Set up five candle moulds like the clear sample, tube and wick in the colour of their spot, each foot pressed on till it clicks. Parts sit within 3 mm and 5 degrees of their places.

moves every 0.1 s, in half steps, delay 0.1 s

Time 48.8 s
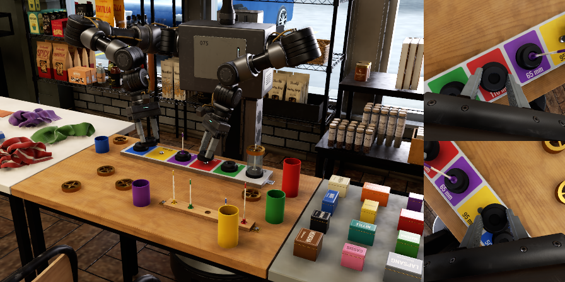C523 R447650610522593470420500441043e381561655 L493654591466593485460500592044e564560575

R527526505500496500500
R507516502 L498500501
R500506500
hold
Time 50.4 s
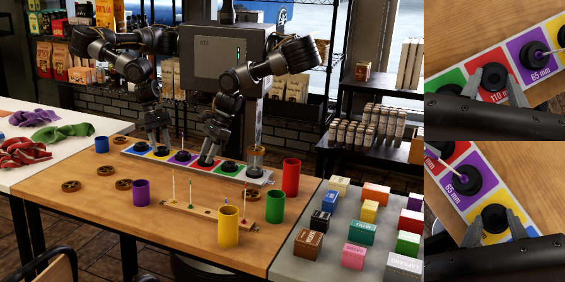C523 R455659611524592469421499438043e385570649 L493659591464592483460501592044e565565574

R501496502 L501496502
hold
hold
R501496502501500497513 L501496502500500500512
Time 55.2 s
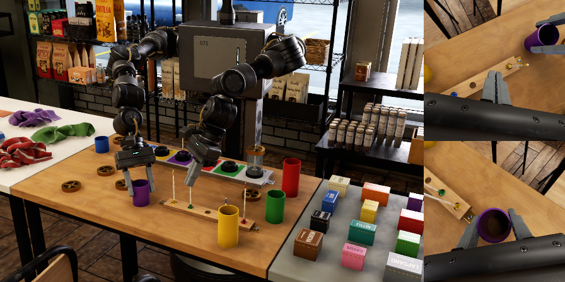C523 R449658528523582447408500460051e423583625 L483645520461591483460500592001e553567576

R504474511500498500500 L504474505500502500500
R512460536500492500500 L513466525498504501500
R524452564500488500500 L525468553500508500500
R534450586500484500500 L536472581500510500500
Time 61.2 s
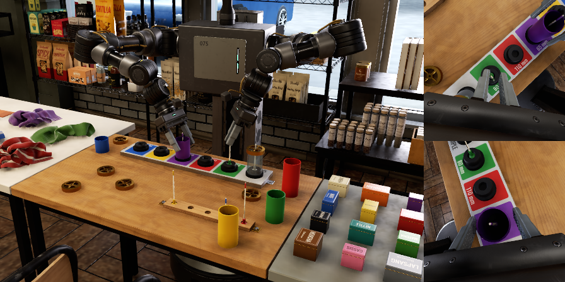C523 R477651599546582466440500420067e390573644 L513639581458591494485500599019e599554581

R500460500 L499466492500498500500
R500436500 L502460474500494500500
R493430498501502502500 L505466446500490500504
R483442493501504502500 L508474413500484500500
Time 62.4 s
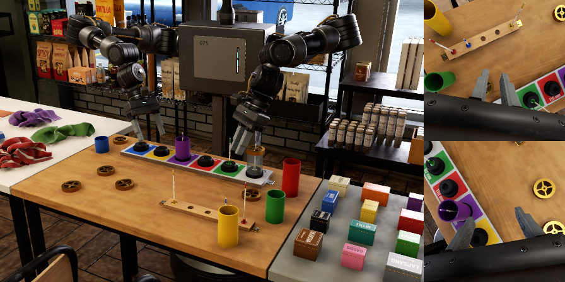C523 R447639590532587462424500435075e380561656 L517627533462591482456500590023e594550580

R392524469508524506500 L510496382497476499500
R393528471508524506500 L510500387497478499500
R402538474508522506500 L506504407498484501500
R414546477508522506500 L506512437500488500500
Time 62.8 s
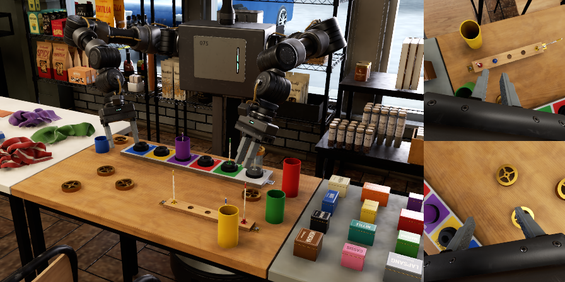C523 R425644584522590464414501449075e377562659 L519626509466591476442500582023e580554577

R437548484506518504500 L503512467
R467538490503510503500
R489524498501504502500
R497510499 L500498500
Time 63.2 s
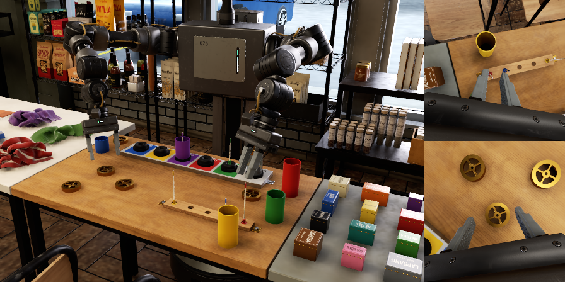C523 R412653581516592465409501459075e377568658 L520628501467591475438500579023e572558576

hold
hold
hold
R503516501 L501524502
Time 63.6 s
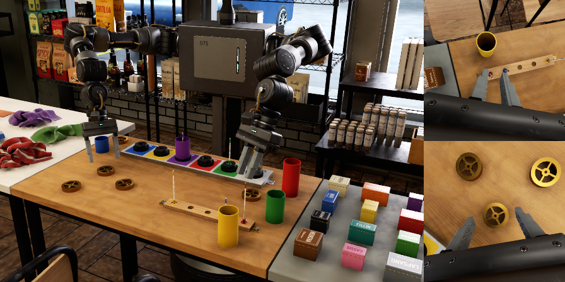C523 R411655580515593465408500460075e377569658 L520628501467591474438500579023e572558576

R503532501501502502500e504514492 L503550501
R502546499e505522490 L502566499500498500500
R501544497e505524490 L501564497
R500534500e502518495 L500548500
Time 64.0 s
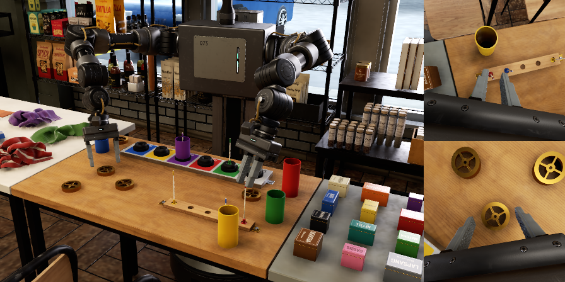C523 R411660580514593465408500461075e378571656 L520636501467591474438500578023e573562574

R500516500 L499526503
R499506503
R501502502 L500500500
hold
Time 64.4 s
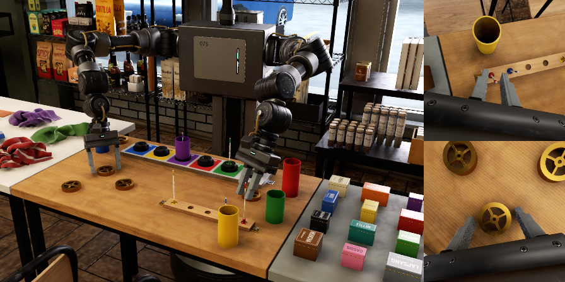C523 R411665580514593465408500461075e378574655 L520643501467591474438500578023e573567574

R500500500500500500478 L500500500500500500478
hold
hold
hold
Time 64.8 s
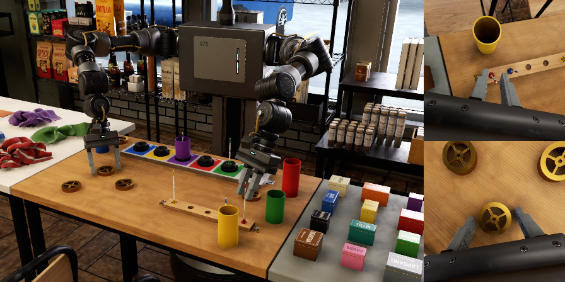C523 R411665580514593466408500461073e378574655 L520643501467591474438500578023e573567574

hold
hold
R500500500500500500493
R500500500500500500504
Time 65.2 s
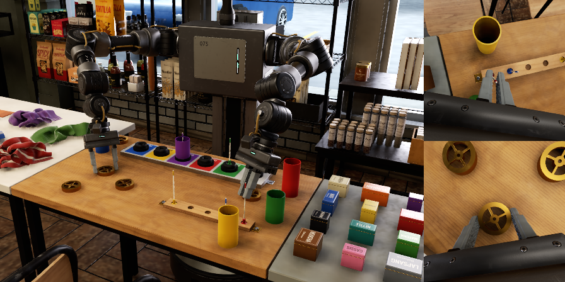C523 R411665580514593465408500461058e378574656 L520643501467591474438500578009e573567574

R501498502 L500498500
R503486501500498500500 L500486500
R510474503500496500500 L498474507500502500500
R536460511500492500500 L490468533498510501500e523464505
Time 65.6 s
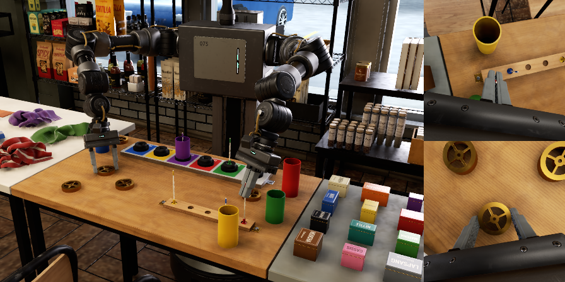C523 R411665580514593466408500461058e378574656 L520643501467591474438500578002e573566574

R565450522500486500500 L482472563500516500500
R588446529500482500500 L474476589500522500500
R598448534500480500500 L469482606500526500500
R602450533502478499500 L467486613500528500500
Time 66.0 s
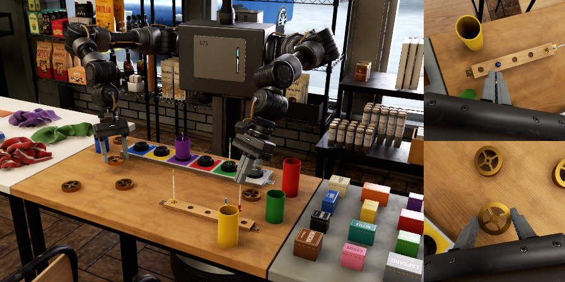C523 R422655584517593467412499453058e379568655 L516637512465591477446500584002e580559575

R602450533502478499500e530460477 L465488614502530499500e534474512
R605452534501480497500e536458475 L465488614502530499500e523476511
R605452534499480498500 L466488615502528499500e516480509
R605454534500478500500 L468488615500528500500e509482508
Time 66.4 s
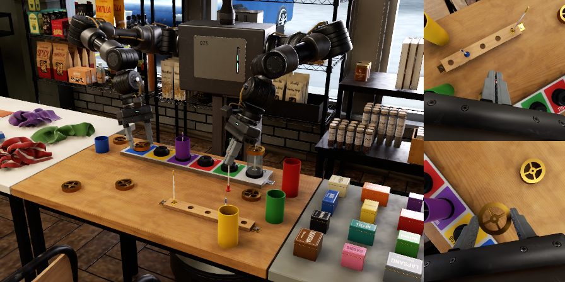C523 R444645591522593470420500440058e385560651 L509634535461591484464501593002e588554578

R605454534500478500500 L466490615502528499500e504484505
R600460533500480500500 L465490614503528501500e495484504
R593466529500482500500 L466490615503530501500e489484504
R567484523500486500500 L466490615500530500500e482482504
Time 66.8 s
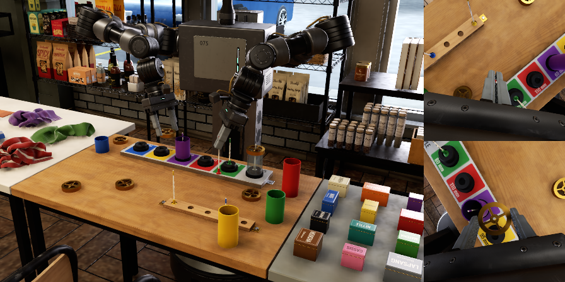C523 R465636598526593473430500429058e395552645 L502632558459591492482501598002e589550579

R539498516 L467492613500528500500e473484503
R517504507 L467496607502526499500e468486500
R504502501501498497500 L468500598502524499500
L479506573502518499500
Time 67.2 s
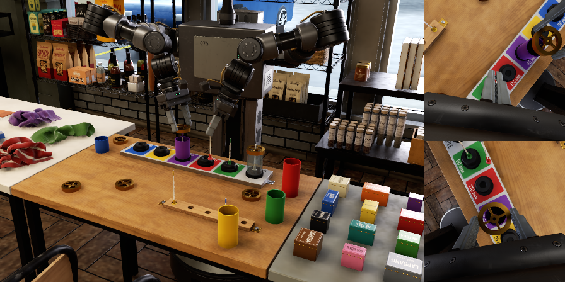C523 R475634601528593475434499425058e402550641 L497630578458591499500501600002e584547580

L488510546500512500500
L495508521
hold
hold
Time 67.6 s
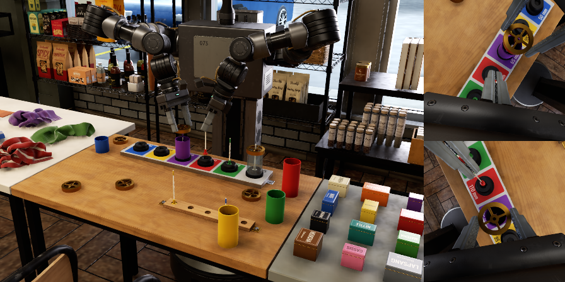C523 R475635601529593476435500424058e401550641 L492632592458591504511501599002e579547579

hold
R500514500498506501500 L501508497502500499500
R500528500498508501500 L501518497
R500536500500506500500 L502522499
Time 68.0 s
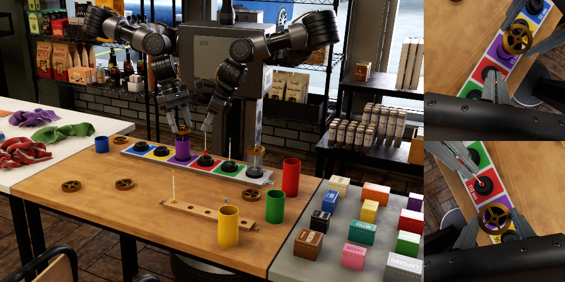C523 R475635601528593475434500425058e401551641 L492632592458591505511500599002e579547579

R500534500 L500520500
R500528500 L500516500
R500520500 L500510500
R500514500
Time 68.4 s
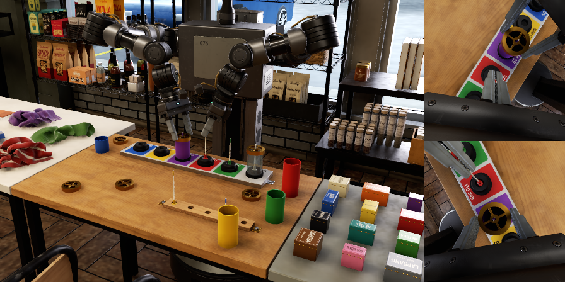C523 R475643601528593474432500427058e402556639 L492637591458591505512500599001e578551578

R501510502
hold
R498502501
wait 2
R500502500500500500515 L500502500500500500517
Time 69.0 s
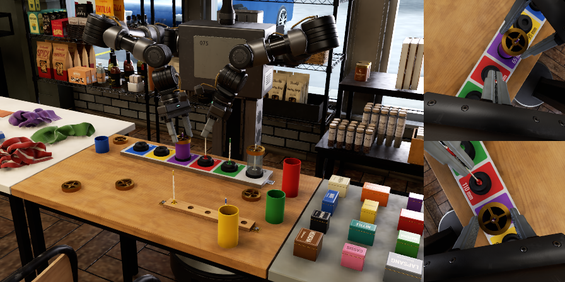C523 R475645601528593474432500427058e401558638 L493637591458591505511500599002e578551578

hold
hold
L500500500
hold
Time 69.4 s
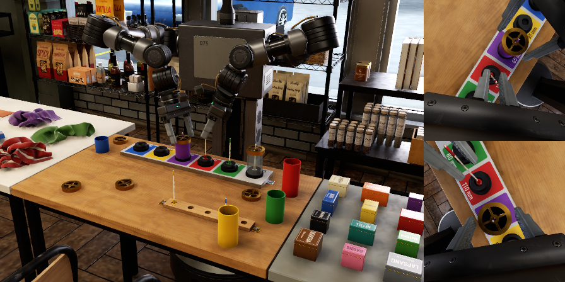C523 R475645601528593474432500427073e402558638 L493637591458591505511500599018e578551578

hold
R500492500 L500492500
R500480500 L500480500
R496464501 L500462500e506470511
R489454506 L501444502e510460516
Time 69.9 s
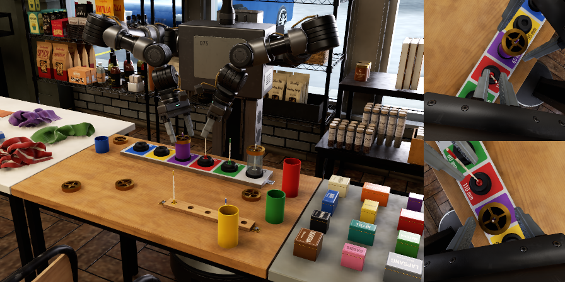C523 R475644601528593474432500427073e402557638 L493636591458591505511500599019e579550578

R469456513500500500495 L501442489501498502500e517460518
R440472523500498500500 L505460466501496502500e525482511
R414490527499496498500 L510484437501494504504e528508501
R398502531499496498500 L512502413499494504500e532522495
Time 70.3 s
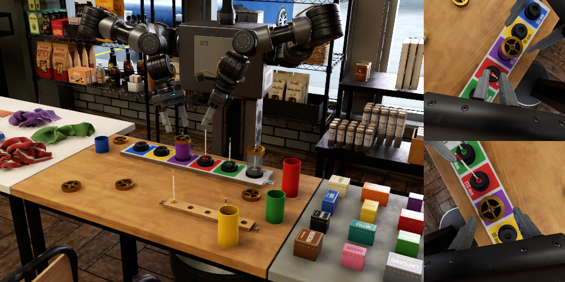C523 R468635603528593474432499427068e396551645 L493625588457590504510500600019e582543581

R391504533499496498500 L515514397500492506500e529528492
R392504537499496498500 L518518392500490506500e525530492
R390504538499496498500 L519518390500490506500e518530492
R392506537498496501500 L518520392498490507500e510530492
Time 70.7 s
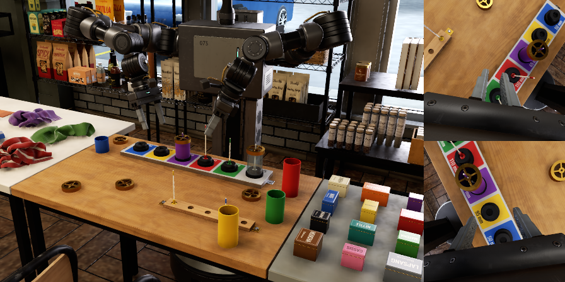C523 R450635609530592474434500425068e377554662 L496627572454589503506499600023e588549580

R392506535498496501500 L518520392498490507500
R393506535499494498500e453518597 L518520392500490506500
R392512535 L519520390500490506500
R392518535499496498500 L517520390498488507500
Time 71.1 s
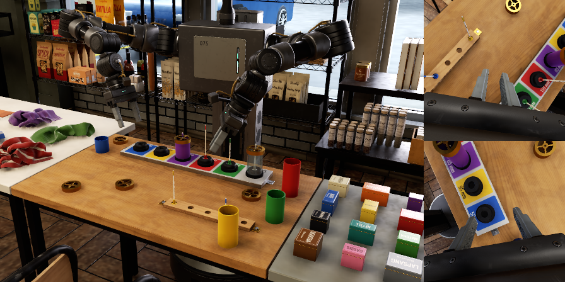C523 R425637617532591474437500422068e365559683 L500631547450586500498499600023e589555578

R401530532500496500500 L518520392498488507500
R414544527500496500500 L518522392498490507500
R439548521 L517524397498490507500
R468542511498498501500 L516526406498490505500
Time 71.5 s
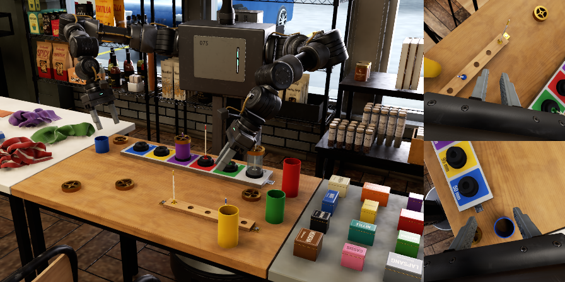C523 R406641623533591475439500421068e359565698 L504635527446584496491499600023e583562575

R489528504 L512524424498492505500
L506522451
R500502500 L504516475
L501506491
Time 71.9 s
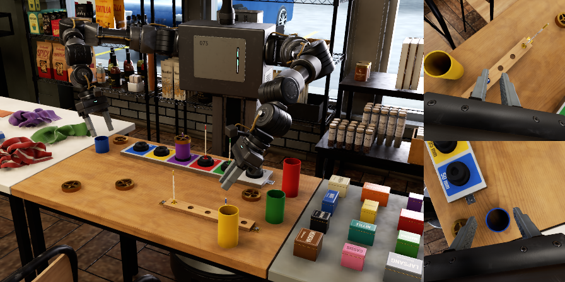C523 R400649626534591474440500420068e358569700 L507640509443582492486500599023e574570573

L502502499500498500500
hold
L500500500
hold
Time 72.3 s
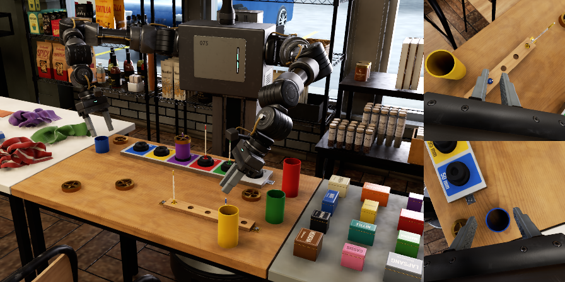C523 R400649625533591474440499420068e359569700 L507641507443582492485500599023e573571573

hold
R499518498e503500490 L499516503
R499538496501500497500 L499534503
R499550496 L500546500
R499548496 L499544498
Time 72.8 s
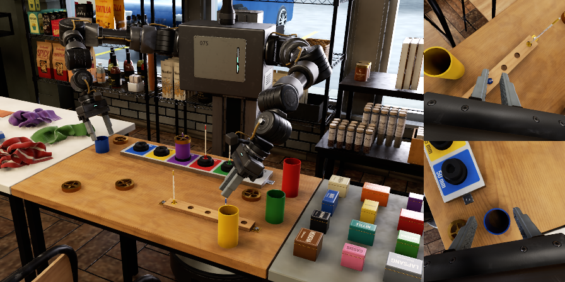C523 R400652625534591475440500420068e359570699 L507645508443582492485500599023e573573573

R497536499 L498532501
R499522503 L501518502
R501508502 L501506502
hold
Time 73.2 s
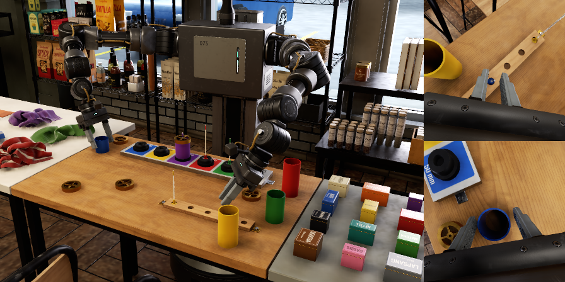C523 R399661625534591475440501420068e359574697 L507652508443582492485500599023e572577573

L500500500
hold
hold
L500500500500502500478
hold
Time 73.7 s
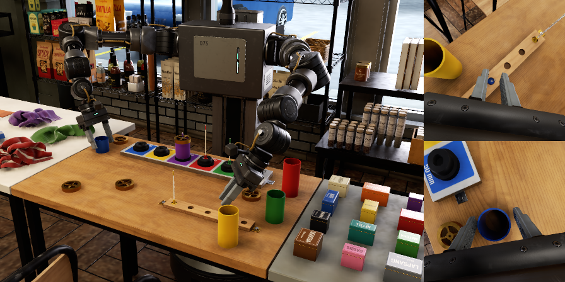C523 R399661625534591475440501420068e359574697 L507652508443582492485500599023e572578573

L500500500500500500500
hold
hold
hold
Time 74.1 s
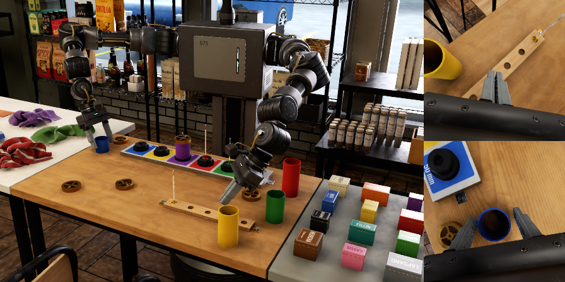C523 R399661625534591475440501420068e359574697 L507652508443582492486500599002e572578573

L500492500
L501480502
L493470515500504500500
L475470538500508500500e516462503
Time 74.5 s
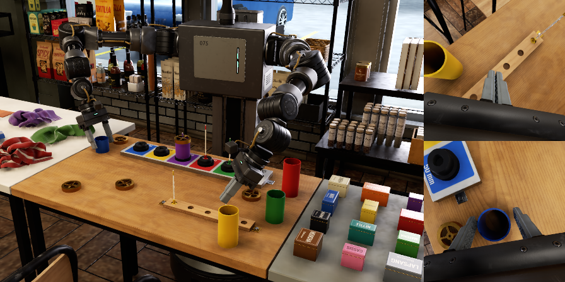C523 R399661625534591475440501420068e359574697 L507649508443582492486500599002e572577573

L459476565500514500500e520462504
L448482583500516500500
L441486592500518500500
L438490597500520500500
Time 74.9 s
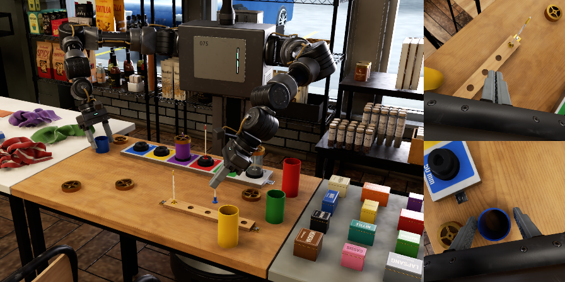C523 R399661625534590475440501420068e359574697 L500645519443582496494500600002e576570573

L438490597500520500500
L438492597502520499500
L438492597503520501500e477486501
L438494597501520502500
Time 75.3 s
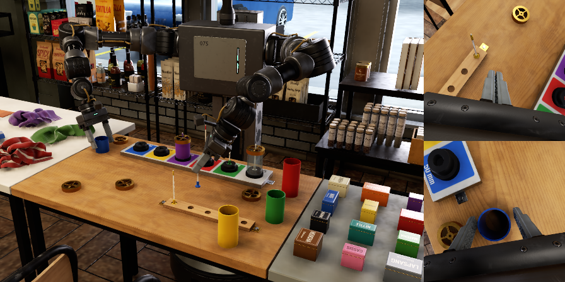C523 R399660625534591475440501420068e359574697 L487643539443582504507500600002e575567574

L440492597500518500500
L440492597500518500500
L440492597500518500500
L438494597500520500500e449492505
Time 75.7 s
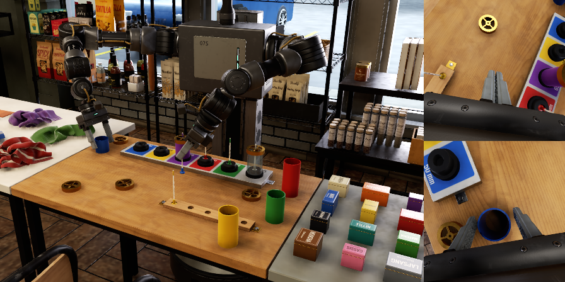C523 R399660625534591475440501420068e359574697 L473642561444582512522500598002e569565574

L438492595500520500500e448486507
L438492597500518500500e442488509
L440492597502518499500e440496510
L440492597502520499500e437494513
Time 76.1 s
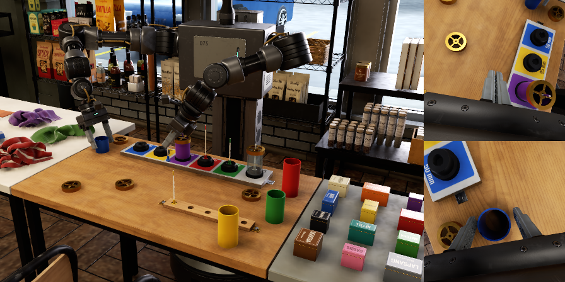C523 R399660625534590475440501420068e359574697 L460640581446582519535500594002e558563575

L440492597501520502500e432496517
L440492597501518502500e431494522
L440492597500518500500
L440494597500518500500
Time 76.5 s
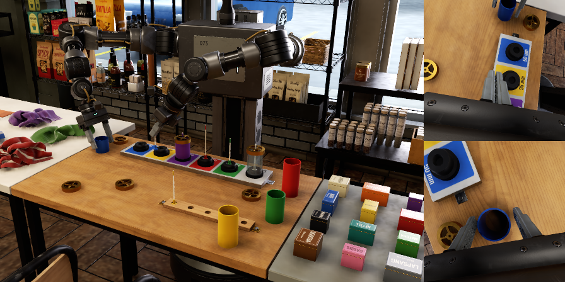C523 R399661625534591475440501420068e359574697 L447639601449582527547500588002e545561579

L441496592500518500500
L445500587500516500500
L458506569500514500500
L473510545501508502500
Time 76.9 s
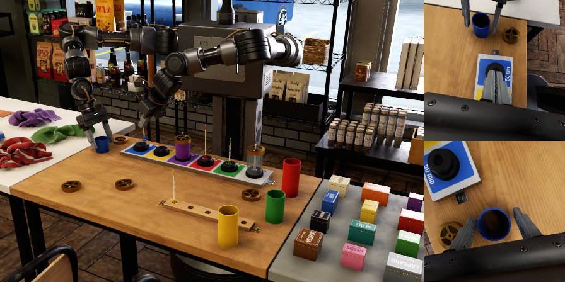C523 R399661625534591475440501420068e359574697 L436638619453582533558500582002e529562585

L487508524501504502500
L494504508
hold
L500500500
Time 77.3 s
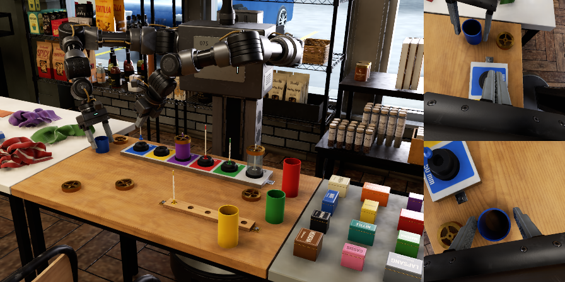C523 R399660625534591475440501420068e359574697 L433640624454582534560500580002e524564588

hold
L502502499
L502510499e498500501
L500520500
L498522501
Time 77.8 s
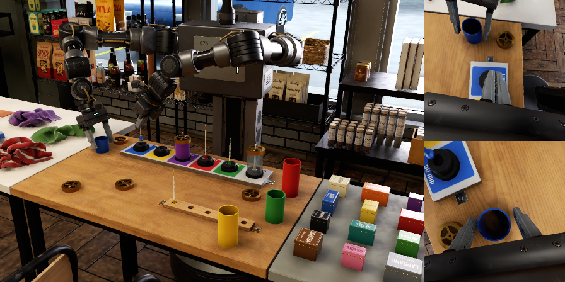C523 R399660625534590475440501420068e359574697 L433641624454582534560500580002e524564588

L500520500
L500516500
L500510500
L500506500
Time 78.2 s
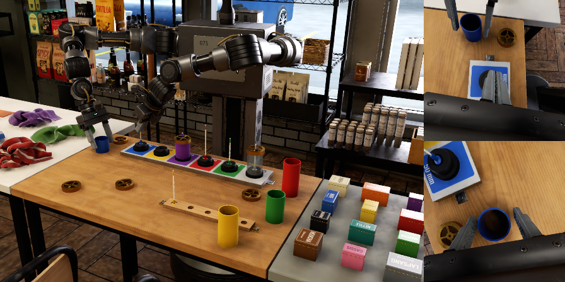C523 R399661625534590475440501420068e359574697 L433645624454582534560500580002e523566588

hold
hold
R500500500500500500479 L502500499500500500516
hold
hold
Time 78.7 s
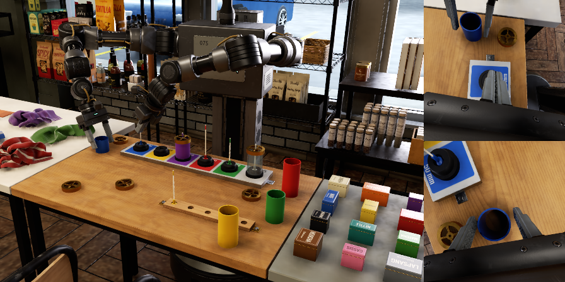C523 R399661625534590475440501420063e359574697 L433646624454582534560500580003e523567588

hold
R502496499 L500496500
R502486499498498501500 L500484500
R503470501499496503496 L502472499
